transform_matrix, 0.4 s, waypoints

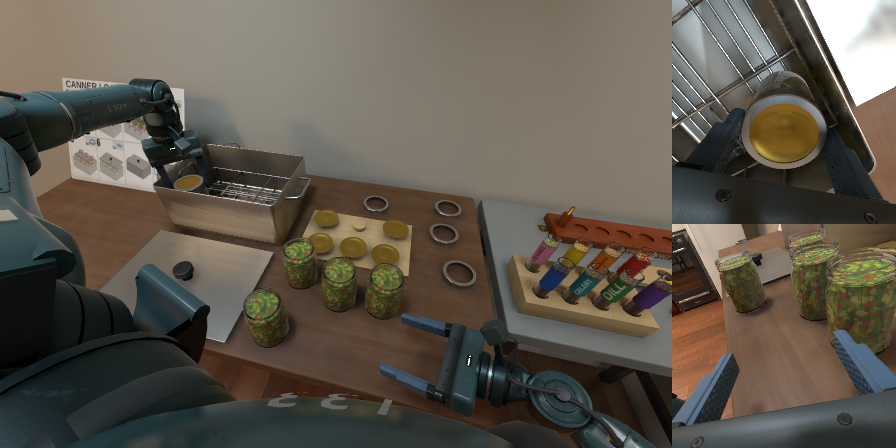R 328 72 56, -7 96 -26, 100 7 -1, 88. L 383 673 116, 0 1 -100, -90 43 0, 70. Base. Head 33 43. Camera 99 46 520, 61 40 -68, 55 -83 0
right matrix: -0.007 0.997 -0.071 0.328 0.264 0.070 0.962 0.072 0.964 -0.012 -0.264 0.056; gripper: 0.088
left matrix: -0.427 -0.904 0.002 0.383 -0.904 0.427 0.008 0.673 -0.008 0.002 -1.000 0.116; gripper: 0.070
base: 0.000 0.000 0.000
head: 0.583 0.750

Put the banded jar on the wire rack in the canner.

right matrix: -0.013 0.997 -0.070 0.328 0.268 0.071 0.961 0.071 0.963 -0.006 -0.268 0.056
left matrix: -0.427 -0.904 0.003 0.383 -0.904 0.427 0.009 0.673 -0.009 0.001 -1.000 0.118; gripper: 0.081
head: 0.580 0.750
